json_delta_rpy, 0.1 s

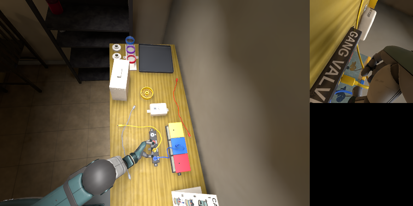R 346 -519 867, -10 -94 -34, 98 -15 12, 15, tips 17 26 107, 17 67 108, 6 44 74. Base. Camera 256 -380 1818, 39 -15 -91, -5 -99 14

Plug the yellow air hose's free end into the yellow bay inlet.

{"arm": {"position": {"x": 1.3, "y": 8.5, "z": 7.4}, "rotation": {"roll": 0.8, "pitch": 0.4, "yaw": 0.3}}}
